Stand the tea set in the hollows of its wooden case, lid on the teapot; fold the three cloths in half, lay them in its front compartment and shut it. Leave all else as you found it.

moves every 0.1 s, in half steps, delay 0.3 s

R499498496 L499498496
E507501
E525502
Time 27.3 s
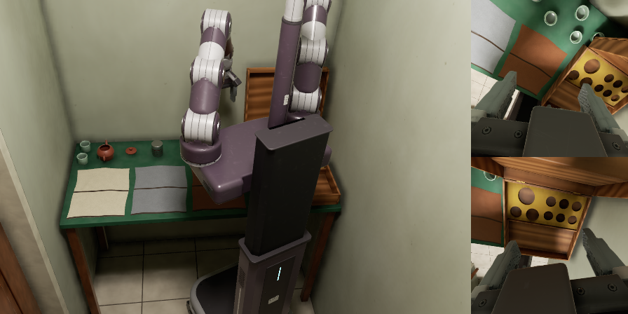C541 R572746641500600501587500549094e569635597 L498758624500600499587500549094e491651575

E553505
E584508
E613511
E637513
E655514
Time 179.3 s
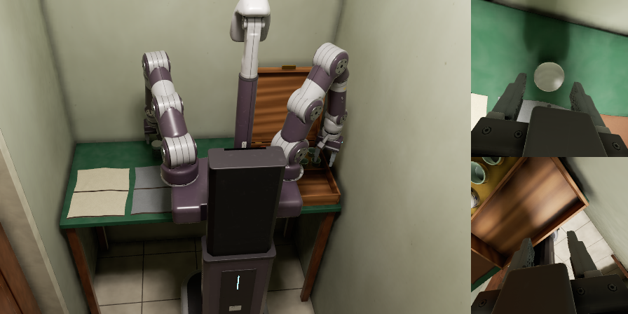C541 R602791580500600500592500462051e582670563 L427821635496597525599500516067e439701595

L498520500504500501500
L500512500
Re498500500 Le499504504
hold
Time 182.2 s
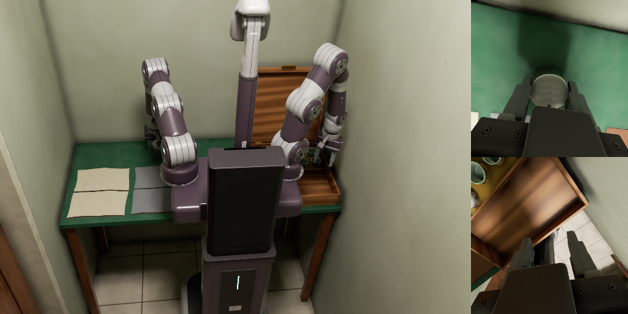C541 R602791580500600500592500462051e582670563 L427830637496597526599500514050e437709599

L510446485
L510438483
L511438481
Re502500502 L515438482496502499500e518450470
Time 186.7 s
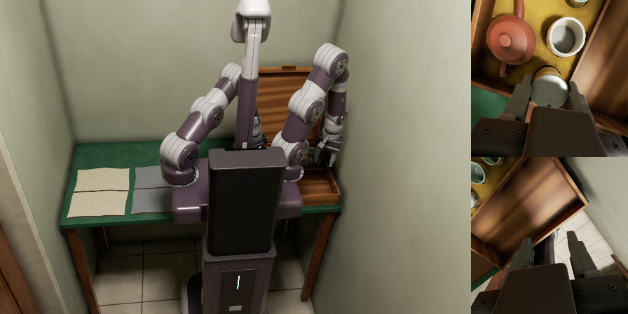C541 R602791580499600500592500462051e581670563 L543823614524597509533500406050e508704585

L498508498
L498508498
L498508498
L498508498
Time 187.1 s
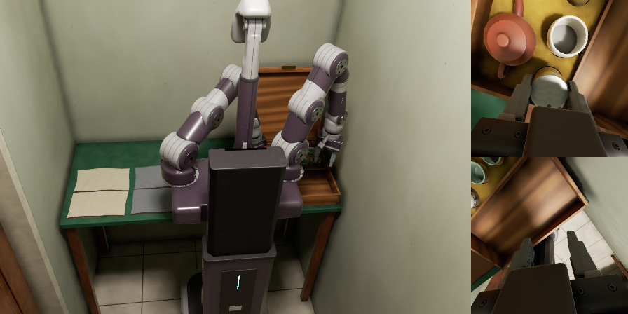C541 R602791580499600500592500462051e581670563 L543825615524597509533500406050e509706586

L498508498
L498508498
L498508498
L498498498
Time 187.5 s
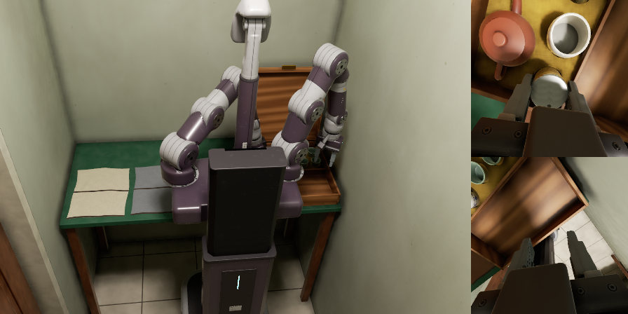C541 R602791580499600500592500462051e581670563 L543827614524597509533500406050e509708587

hold
hold
hold
hold
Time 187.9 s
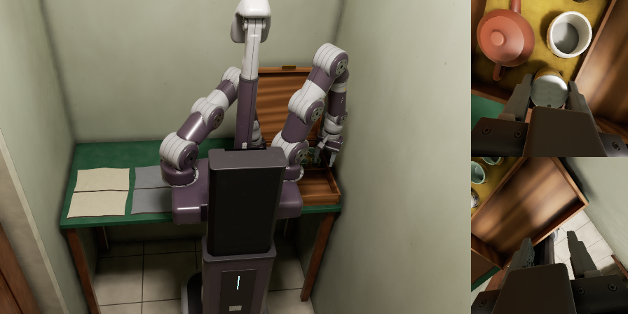C541 R602791580499600500592500462051e581670563 L543828614524597509533500406050e510709587

hold
L498498498500500500507
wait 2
L496494497
L496486497
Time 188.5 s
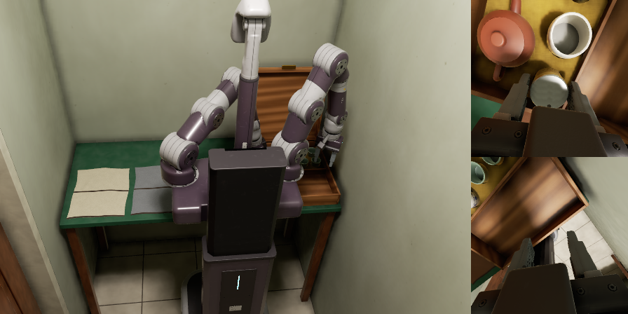C541 R602791580499600500592500462051e581670563 L543828614524597509533500406057e510709587

L496468497
L494450497500500500497
L482438496
L469432494500500500497
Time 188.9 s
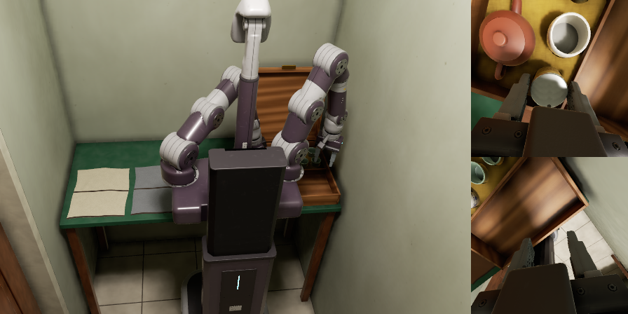C541 R602791580499600500592500462051e581670563 L543826614524597509533500406057e509708587

L459436492
L453446489500500500497
L459462490
L473476494498500500497
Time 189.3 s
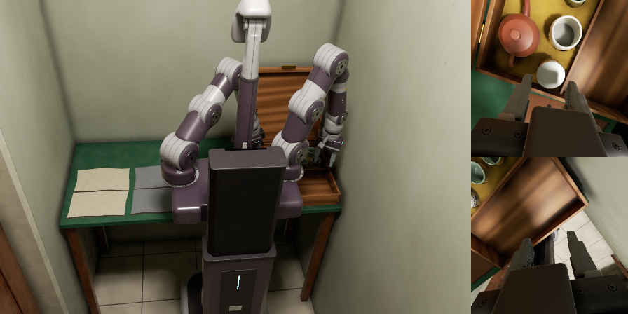C541 R602791580499600500592501462051e581670563 L539813614525596509533501406051e504697583

L484488496
L492496497500500502497
L496498497
hold
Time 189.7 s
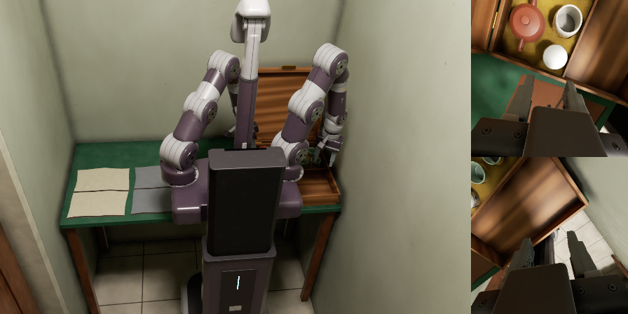C541 R602791580499600500592501462051e581670563 L532806613525596509533500406045e498689580

hold
B495500500
B482500500
B466500500
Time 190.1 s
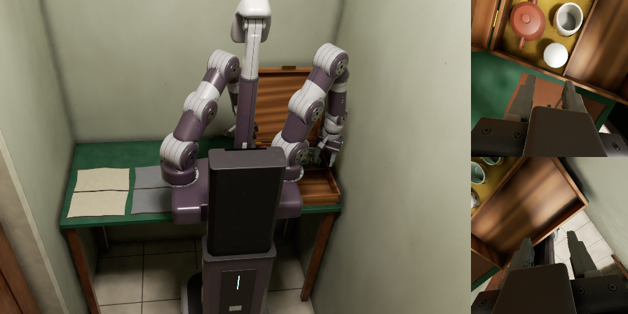C541 R602791580499600500592501462051e581670563 L532805613524597509533500406042e497689580

B453500500
B448500500
B451500499
B462500499
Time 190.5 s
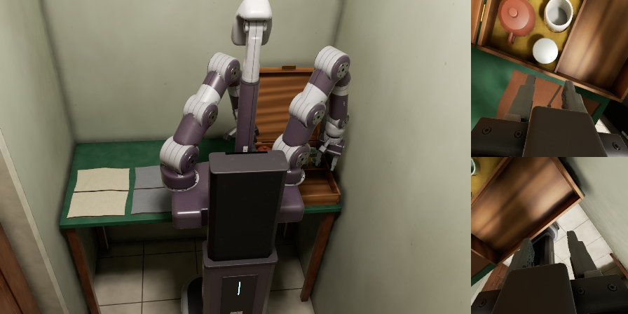C541 R603791575500600499593500462051e582670556 L532806607524597508533500406042e498689572

B478500500
hold
hold
hold
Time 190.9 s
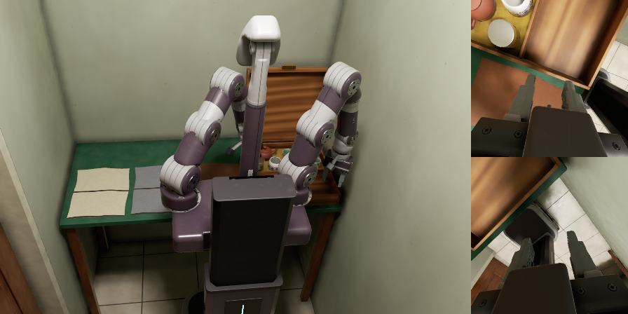C541 R606791551499600501592501462051e585670536 L536805584524597510533501406042e501689553

hold
hold
hold
hold
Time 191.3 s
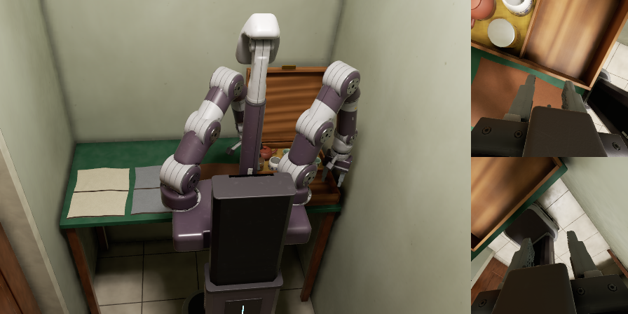C541 R606791553499600500592500462051e585670535 L535806586524597509533500406042e501689552

hold
hold
L498498500
L496498501502500498500
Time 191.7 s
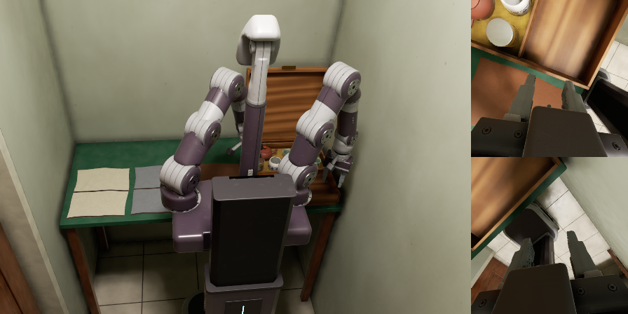C541 R606791552499600500592501462051e585670535 L535805585524597509533501406042e501689551

L495498509505502497500
L490498517506502497500
L485500522508502497500
L480500529510502497500
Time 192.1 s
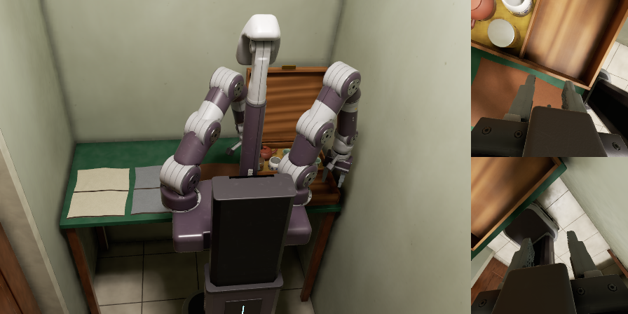C541 R606791552499600500592501462051e585670535 L535805585525596510533501406042e501689552

L473500535514502500500
L465500537516502502500
L454500540516500504500
L442502540517500508500
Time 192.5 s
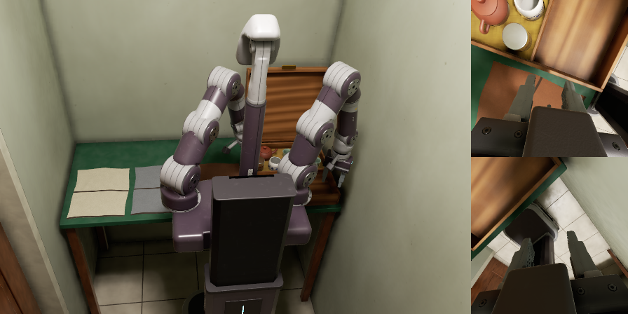C541 R606791552499600500592501462051e585670535 L532806591527595515531506405042e499689553

L432506537514502512500e476506513
L421508531512502518500e476504515
L414510524509500521500e476504515
L410512512505502523500
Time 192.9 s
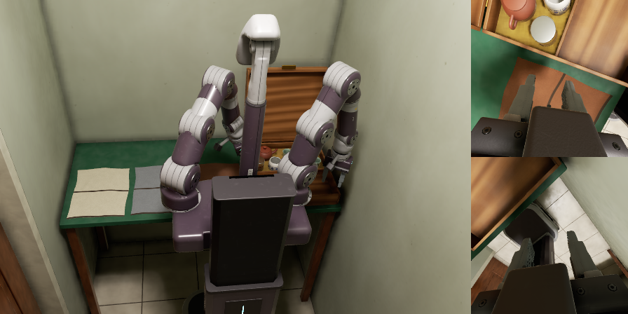C541 R606791552499600500592501462051e585670535 L522806600522594526530518406042e494690556

L409514500499502522500
L411516488493502521500e472502514
L416518478487504520500e474504513
Re500500498 L418516464481504520500e469508504
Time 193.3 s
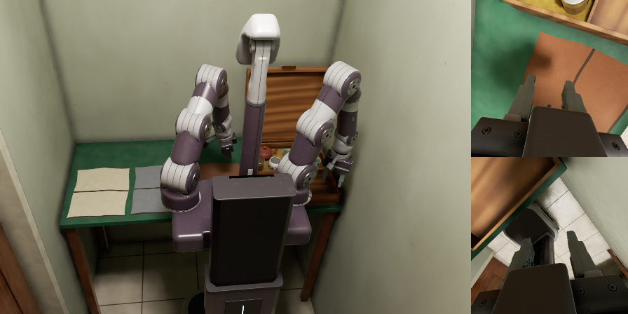C541 R606791552499600500592501462051e585670535 L504809604509595530526526407042e488691559

L429516458480506513500e469506502
L445514458481506507500e475506505
L457510460481506503500e477504507
L469508463482506500500e479502503
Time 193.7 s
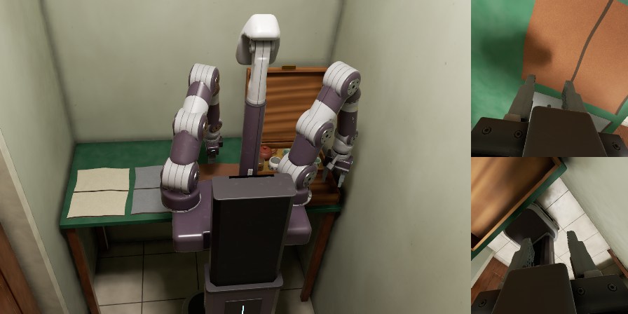C541 R606791552499600500592501462051e585670535 L489812601498598521521521405042e483692561

L478506467484506498500e482502501
L486504472488504496500e486504500
Re504498503 L489504476490504497500e488504500
L492502483492502497500
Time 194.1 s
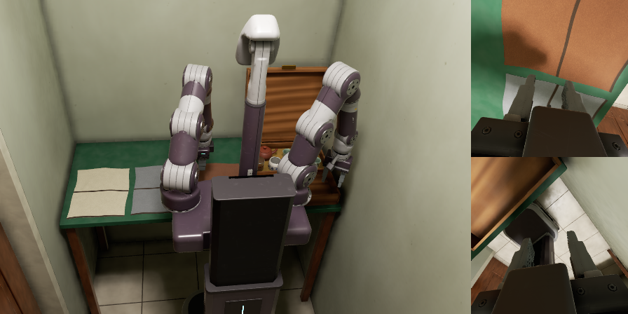C541 R606791552499600500592500462051e585670534 L479815591497600506516507402042e477693562

L495500489496502497500
L499500494498502498500
hold
hold
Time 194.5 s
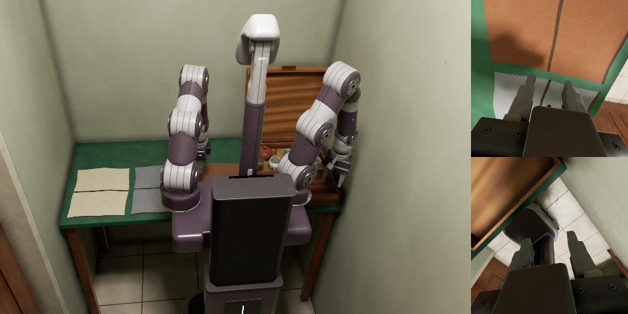C541 R606791552499600500592500462051e585670535 L478816587499600500514500401042e475693562

hold
R494500501500496500500
R487500506500492500500
R474502513500484500500
R463506519500476500497
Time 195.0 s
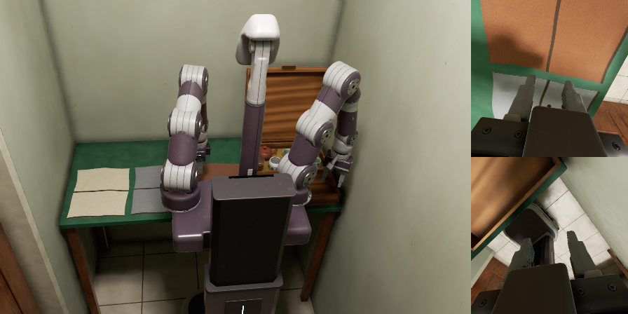C541 R606791552499600500592500462051e585670535 L478816587500600499513499401042e474693562

R454508528502470500500e476508515 Le500500502
R449508531502466500500
R447508533502464500500
R447508533502464500500
